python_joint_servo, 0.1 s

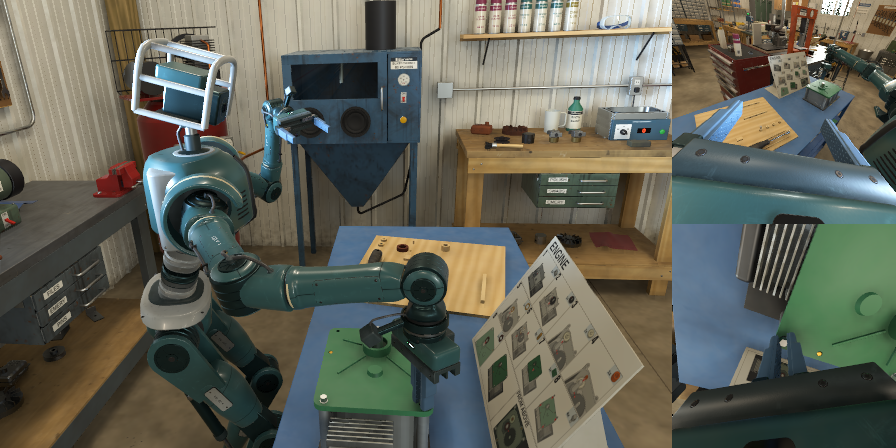R joints 75 80 -61 56 -100 99 139, 380 -680 137, 1 -1 -100, -26 96 -1, 10. L joints 43 42 14 133 -75 85 -4, 346 173 391, 41 -88 -24, -91 -39 -12, 110. Torso joints 391. Base. Camera 142 -1270 682, 17 91 -37, 98 -20 -4
right.servo_j([1.303, 1.398, -1.067, 0.974, -1.751, 1.731, 2.425])
right.gripper.move(0.010)
left.servo_j([0.759, 0.731, 0.248, 2.316, -1.307, 1.482, -0.065])
left.gripper.move(0.110)
torso.move(0.391)
base.move(0.000, 0.000, 0.000)

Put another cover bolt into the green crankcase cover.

right.servo_j([1.296, 1.397, -1.058, 0.973, -1.748, 1.731, 2.611])
right.gripper.move(0.024)
left.servo_j([0.760, 0.731, 0.247, 2.316, -1.307, 1.482, -0.064])
